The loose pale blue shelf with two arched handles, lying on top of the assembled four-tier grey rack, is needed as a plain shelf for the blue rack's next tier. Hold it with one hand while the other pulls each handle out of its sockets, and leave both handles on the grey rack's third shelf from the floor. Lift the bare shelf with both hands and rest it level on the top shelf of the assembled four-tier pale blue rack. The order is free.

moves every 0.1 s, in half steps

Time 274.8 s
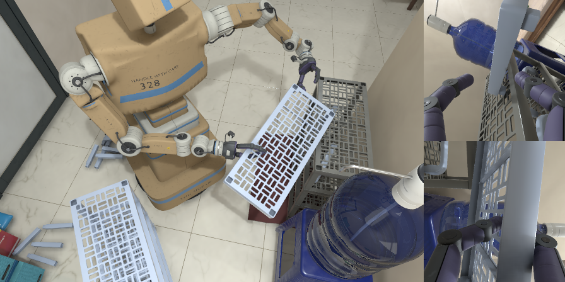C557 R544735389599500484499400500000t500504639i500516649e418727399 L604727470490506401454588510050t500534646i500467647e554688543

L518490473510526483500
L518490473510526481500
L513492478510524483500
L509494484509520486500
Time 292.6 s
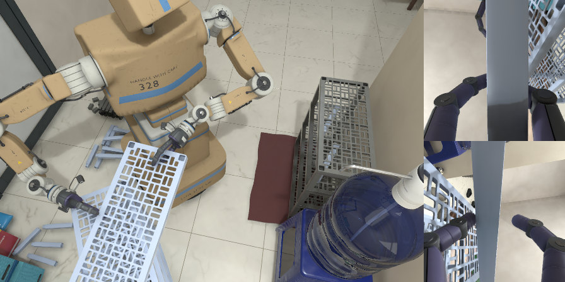C557 R404726330592504460496402481043t500470646i500529647e324674382 L448716368438516423502598519000t500506644i500492645e542704448

R491484574495498497500 L469506499497496503500e465516490
R488484573e507488486 L470508497496496501500
R484484573495500497500e501494496 L469506497496494501500
R484484573496500499500e493498506 L473506498497494503500
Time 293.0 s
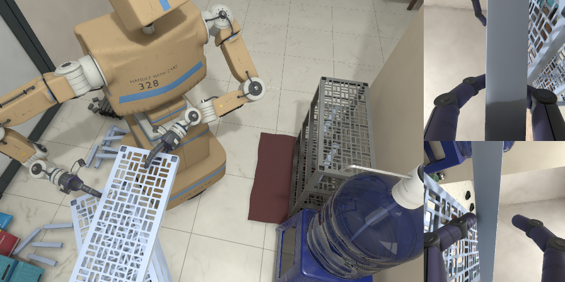C557 R402724343592503461495402482043t500470646i500529647e327670376 L442717367440514421501599517000t500506644i500492645e535707446

R487484577496500499500 L477504499
R490484582495502497500 L481502498498498500500
R492486582496504499500 L487502499498498500500
R496486579498504499500e487512524 L492498500499498502500
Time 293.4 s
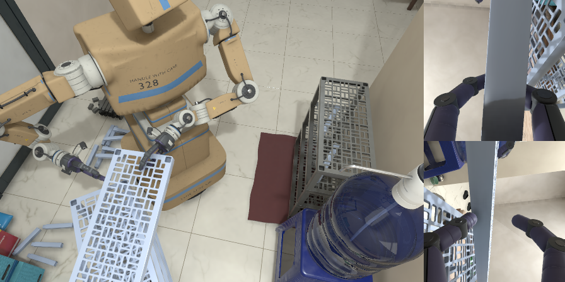C557 R399721362591501458494401485043t500470646i500529647e325670380 L436719366442512419499599515000t500506644i500492645e530710445

R501490549 L496498501
R502494518
hold
hold
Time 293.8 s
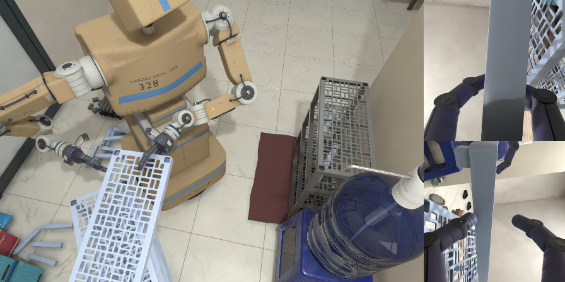C557 R399720368590500457493401486043t500470646i500529647e324671382 L436719366443512419499599515000t500506644i500492645e529711445

R500496502
hold
L503496503
L505496503
hold
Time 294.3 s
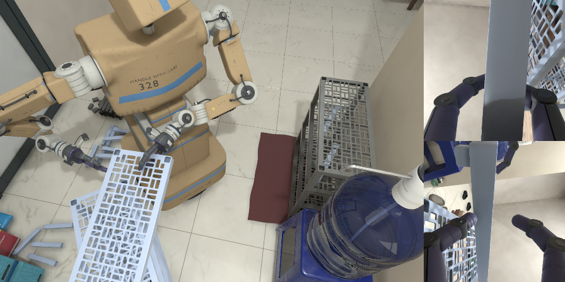C557 R399720368590500457493401486043t500470646i500529647e324671382 L436719366443512419499599515000t500506644i500492645e529711445

hold
hold
R507502511500508500500t500499500
R515506519502514500500
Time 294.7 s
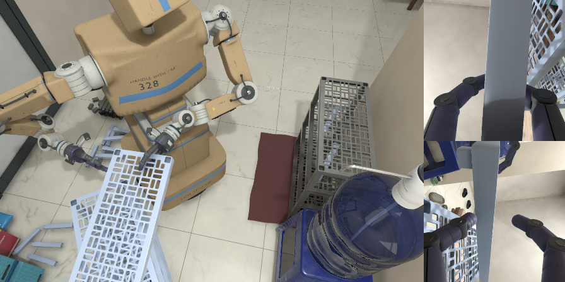C557 R400721369589500454493401486043t500470646i500529647e322672384 L436719366443512419499599515000t500506644i500492645e529711445

R520506522504516499500
R521506520506514499500e484526547
R522504515504510499500e493524530
R521502510502506500500e498520517
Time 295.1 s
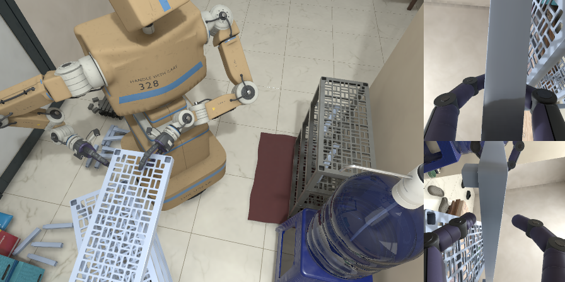C557 R404723372584500445490402484044t500469646i500529647e318677395 L436719366443512419499599515000t500506644i500492645e529711445

R521500503e501516506
R521498501
R513496501
hold
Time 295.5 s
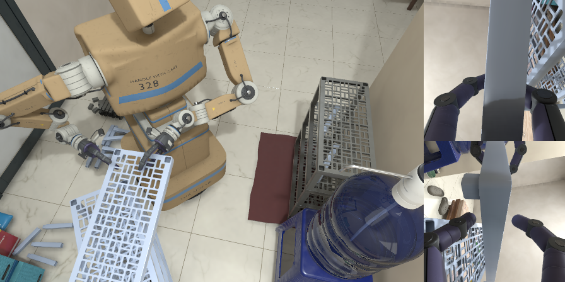C557 R407723372583500445490402483044t500469646i500529647e318680397 L436719366443512419499599515000t500506644i500492645e529711445

hold
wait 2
R500498502
R500498500
R500498500
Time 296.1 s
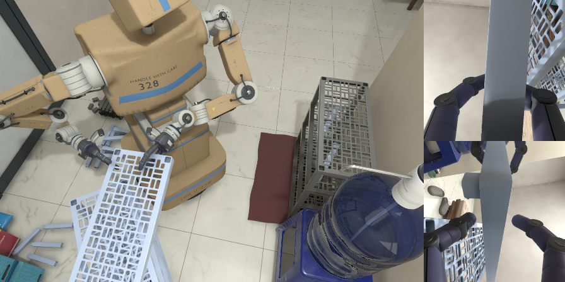C557 R407723372584501445490402483044t500469646i500529647e318679396 L436719366443512419499599515000t500506644i500492645e529711445

hold
hold
Rt500505500i500495500
hold
Rt500505500i500495500
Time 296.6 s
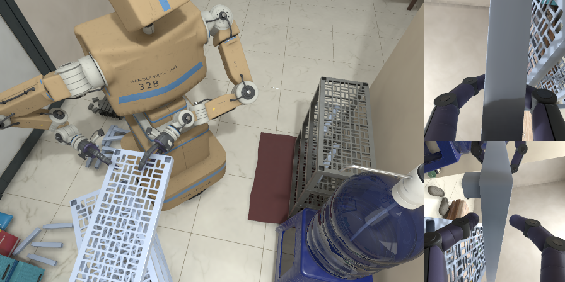C557 R407723372584501445490402483035t500474646i500525647e318679396 L436719366443512419499599515000t500506644i500492645e529711445

Rt500505500i500495500
Rt500505500i500495500
Rt500505500i500495500
Rt500505500i500495500
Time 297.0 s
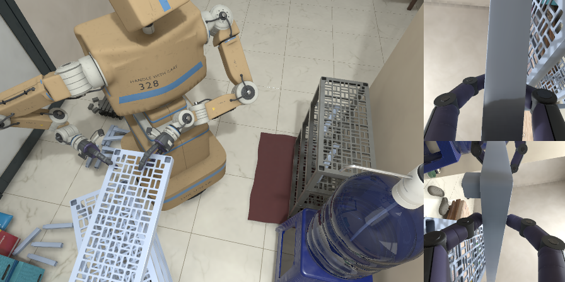C557 R407723372584501445490402483026t500479646i500521647e318679396 L436719366443512419499599515000t500506644i500492645e529711445

Rt500501500i500499500
Rt500504498i500494498
Rt500507497i500488496
Rt500510496i500485494
hold
Rt500510497i500486495
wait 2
Rt500505498i500493498
Rt500500499i500499500
Rt500498500i500502500
Rt500496500i500504500
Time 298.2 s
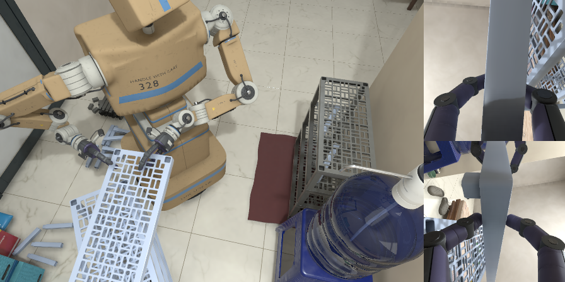C557 R407723372584501445490402483026t500479646i500521646e318680396 L436719366443512419499599515000t500506644i500492645e529711445

hold
hold
Rt500498500i500502500
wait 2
R499498502
R497498503t500502499i500497499
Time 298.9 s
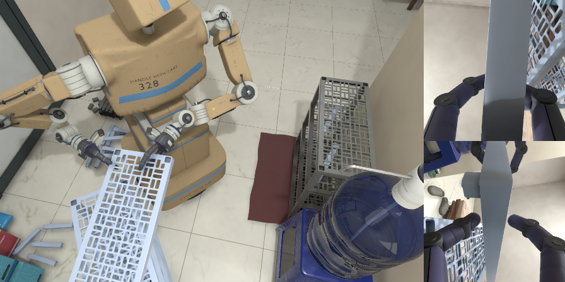C557 R407723372584501445490402483033t500475646i500524646e318679396 L436719366443512419499599515000t500506644i500492645e529711445

Rt500506499i500491498
Rt500502500i500497500
Rt500505499i500493498 Li500543463
Rt500508497i500488496
Rt500509497i500487495
Rt500510497i500486496
Ri500487496
hold
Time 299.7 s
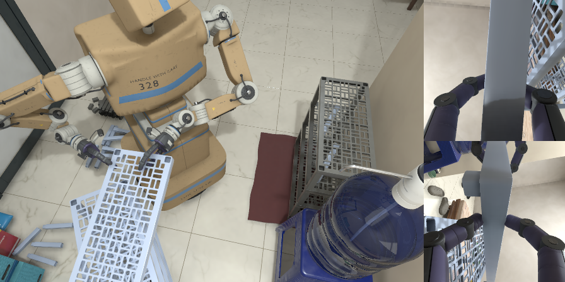C557 R407723372584501445490402483023t500480645i500519645e318679396 L436719366443512419499599515000t500506644i500492645e529711445

hold
R501490504499500506500i500486495 L500498502499500506500t500478487i500541466
R499482502501500512500 L500498502499500513500t500483491i500535474
R499482502501500514500t500510497i500484495 L500498502499500515500t500487494i500531479
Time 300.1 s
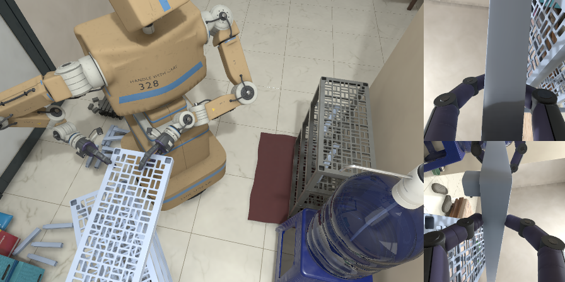C557 R407721372583506445496402483023t500480645i500519645e319676393 L436719366442508419493599515000t500506644i500491645e529712446

R500484500499500515500 L500498502499500515500t500490496i500528482
R500486498498500511500 L500498502499500513500t500491496i500525484
R499490496499500506500 Lt500492497i500523486
R499494494 L500496502499498504500t500493497i500522487
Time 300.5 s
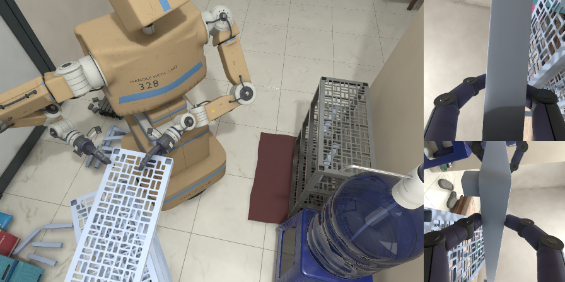C557 R406720371583511445502401483023t500479645i500518646e322672385 L436719366442504419487598515000t500507645i500492645e528714448

R498496490499498502500 Li500521488
R499496488 L499498504t500493497i500520489
R499498488 L501498504500500502500i500518489
R499498488 Li500518490
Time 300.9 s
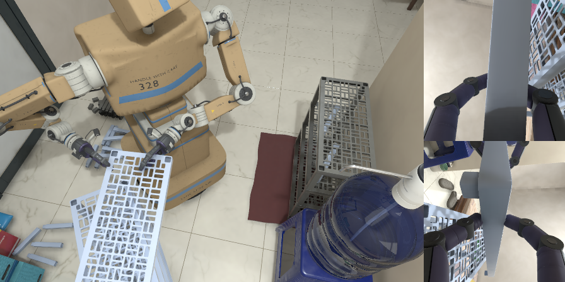C557 R406720368583512446504401484023t500479645i500518646e324671382 L437719366442504418485598515000t500508645i500492645e528715449

R500498490
R500500492500500498500 L499496502500498498500
R501502494 Li500517491
R501502496501500496500 L499496504499500496500
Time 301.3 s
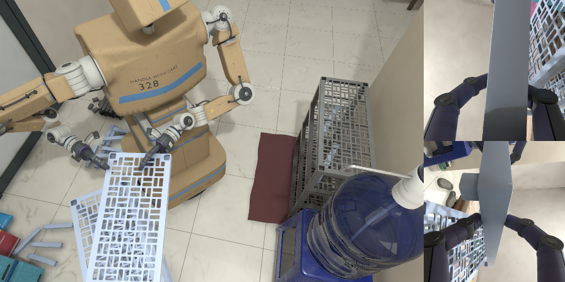C557 R406721366584511446502401484023t500479645i500518646e324671381 L436719366443504418486598515000t500509645i500492645e527715448

hold
R500498502 L500498502
R500498502
hold
hold
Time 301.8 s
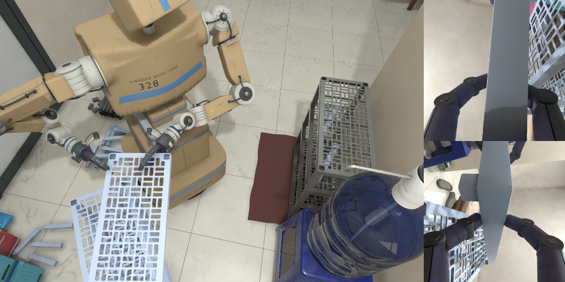C557 R406721366584510446501401483023t500479645i500518646e323671382 L436719366443505418487598515000t500509645i500492645e527715448

R500496500500498500500t500513496i500484494 L498496500t500491496
R497498495500496500500t500513495i500483493 L496496499500498500500i500518490
R491498490500494500500i500482493 L491498496t500490496i500519490
R489498486500494498500t500513495 L486498495500496500500
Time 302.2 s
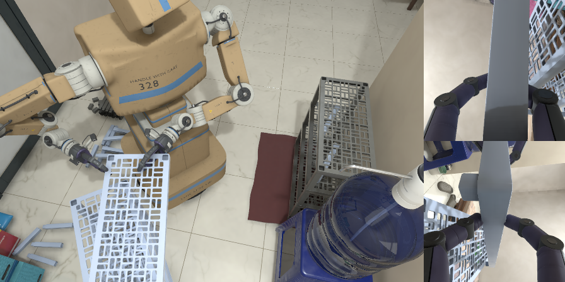C557 R405721365585510449502401483022t500479645i500518646e325670379 L435719365444505417487598515000t500508645i500492645e526715448

R486498485500494498500 L486496495500496500500
R488496484498494500500e507486484 L486496495500496500500
R491496488498496500500 L490498494
R494496493500498500500 L493498497
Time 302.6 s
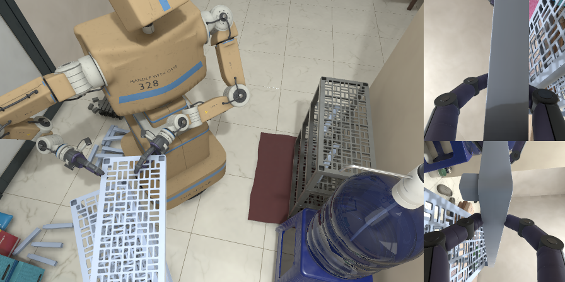C557 R402721361588509453502401484022t500480645i500518646e327667376 L433719363446505416487598515000t500509645i500492645e522716447

hold
R500498500500500500500
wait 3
Lt500494497i500510495
Lt500499500i500501500
Lt500502500i500498500
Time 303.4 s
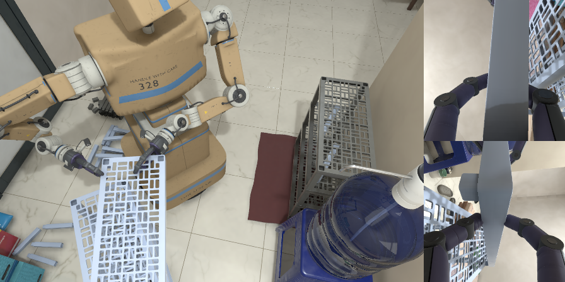C557 R402721361588510453502401483022t500480645i500518646e328667375 L432719363446505416487598515001t500509646i500492645e521716447

Lt500504500i500496500
Lt500510500i500491500
L500498502500498500500t500523500i500478501
Lt500523500i500477501
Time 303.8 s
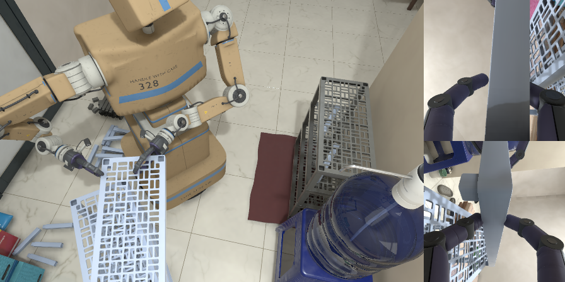C557 R402721361588510453502401483022t500480645i500518646e328667375 L432719363446505416487598515023t500521646i500481646e521716447

hold
Lt500506500
hold
hold
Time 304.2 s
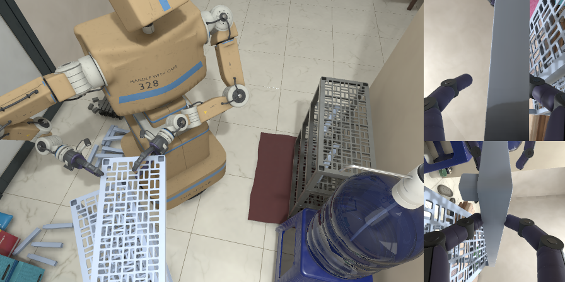C557 R402721361588510453502401483022t500480645i500518646e328667375 L432719363447505416487598515055t500537646i500465646e521716447

Li500499500
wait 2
L508502515
L517508529
L527504545
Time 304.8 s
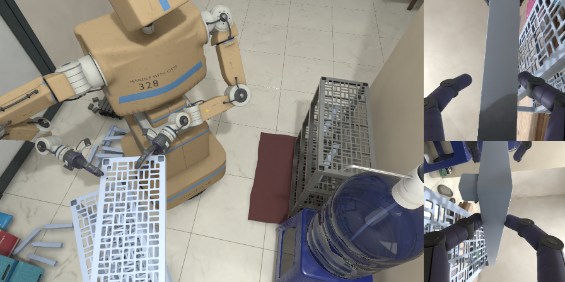C557 R402721361588510454502401483022t500480645i500518646e328667375 L435720367447506415487598515056t500537646i500464646e523717449

L536496559e546508530
L543490570e554506537
L552486574e558506546
R501504504498500500500 L564490561e565500549
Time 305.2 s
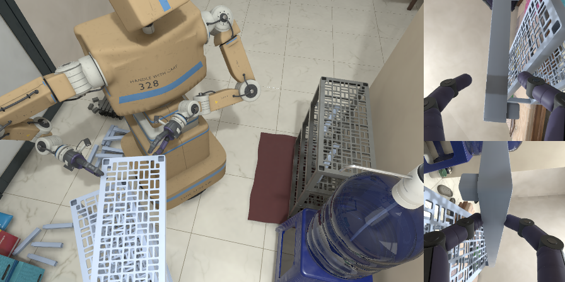C557 R402721361588510454502401483022t500480645i500518646e328667375 L445719382447506416487598515056t500537646i500464646e534719458

R501512506496500499500 L572496547e571488547
R499518506494500499500 L580498533500498498500
R497520507494500499500 L582500524499496494500
R497520507494500501500 L583504512500492490500
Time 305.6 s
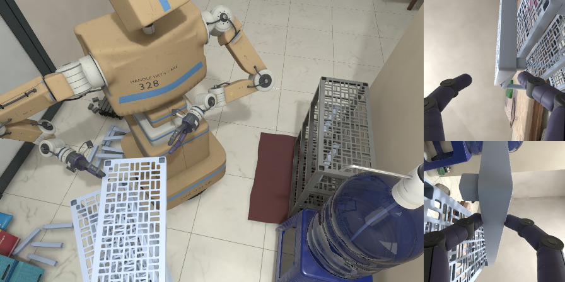C557 R401726362588507453501401488022t500480645i500518646e324671381 L462719388449508414490598515056t500537646i500464646e549715468

R497520503494500501500 L585506503501488487500
R489516498496496501500 L588506500503486487500e548464530
R480510494498494500500 L588506498503486487500
R470504484498492500500 L585506497503488487500
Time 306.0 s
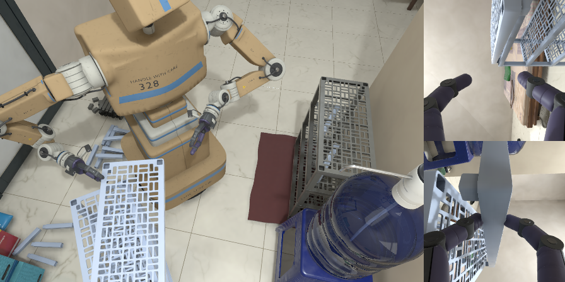C557 R398730361590506456502400491022t500480645i500518646e323674384 L482721388459515410498599517056t500537646i500464646e559708476

R460500477500490498500 L586506498503488485500
R450498471500488500500 L584506499503486485500
R444498464500486500500 L578506498503486487500
R441498458500484498500 L549502499
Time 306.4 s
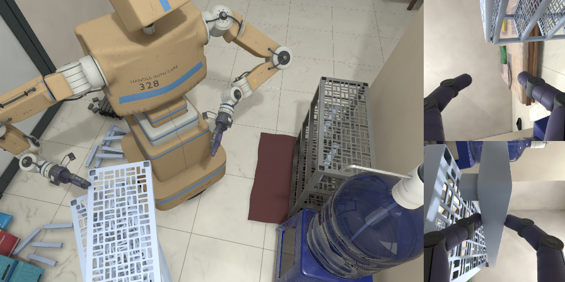C557 R387730353594505466503400491022t500480645i500518646e324673382 L499723387469520407506598519056t500537646i500464646e566700484

R440498452500482498500 L516500500500498498500
R441498450500484498500e483548551
R443502450498484499500e489570566
R449506456498488500500e504584552
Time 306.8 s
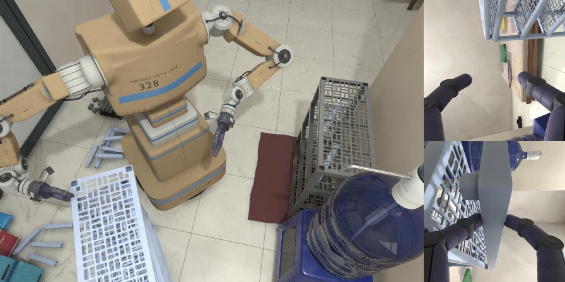C557 R376731344598504478503400492022t500480645i500518646e321683392 L500723387469520407507598519056t500537646i500464646e567699485

R456512461498490500500e521586530
R468516470496492499500e528570508 L500498502
R477516479495494497500
R487514489495496497500
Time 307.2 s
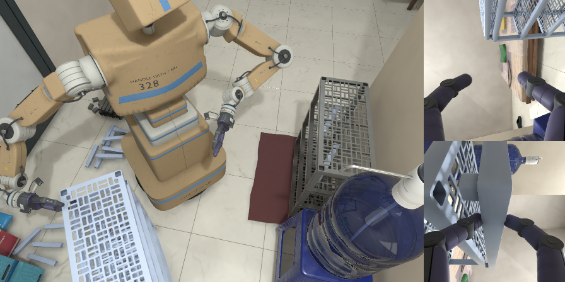C557 R368735337599502485501400495022t500480645i500518646e326699396 L500723387469520407506598519056t500537646i500464646e567699485

R495512495
R498506499498500500500
hold
R500496502
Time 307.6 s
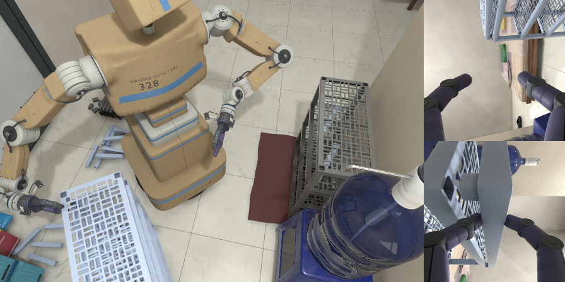C557 R367737336599502486501400496022t500480645i500518646e329702394 L500723387469520407506598519056t500537646i500464646e567699485

hold
hold
R502500501498500499500
R502504500495498497500
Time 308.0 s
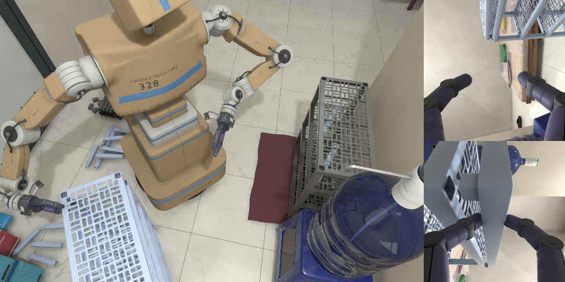C557 R367737336599501486500400497022t500480645i500518646e329703394 L500723387469520407506598519056t500537646i500464646e567699485

R502508500
R502508500498498499500
R502508501498498499500
R502506501
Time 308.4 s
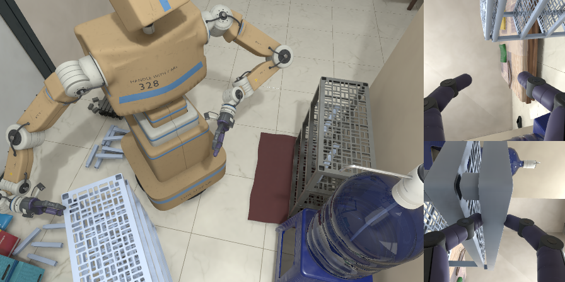C557 R368740336599499488499400499022t500480645i500518646e332706392 L500723387469520407506598519056t500537646i500464646e567699485

R500504502
R500502502
hold
hold
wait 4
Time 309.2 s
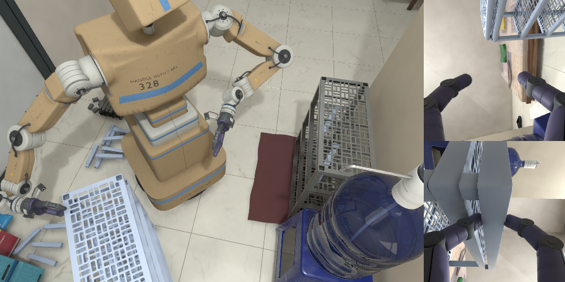C557 R368741336599499488499400499022t500480645i500518646e333707392 L500723387469520407506598519056t500537646i500464646e567699485

R501494504
hold
R500496502
hold
Rt500510497i500486495
Rt500503499i500495498
Rt500499500i500501500
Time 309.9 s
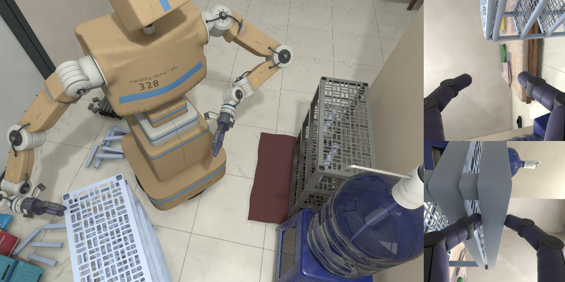C557 R368741336599499488499400499023t500479646i500518646e333706392 L500723387469520407506598519056t500537646i500464646e567699485

Rt500497500i500503500
Ri500503500
hold
hold
hold
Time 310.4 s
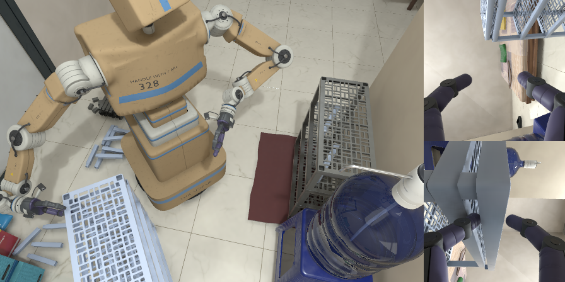C557 R368741336599499488499400499030t500476646i500522646e333706392 L500723387469520407506598519056t500537646i500464646e567699485

R494496501 L527516520500484500500e495516522
R488496501t500496500i500504500 L557534540500470500500t500496499i500506499e486532546
R484496504i500505500 L567540548500464500500t500497500i500503500
R481496506500504500500t500495500i500507500e495496503 L566540546500464500500t500494499i500508499
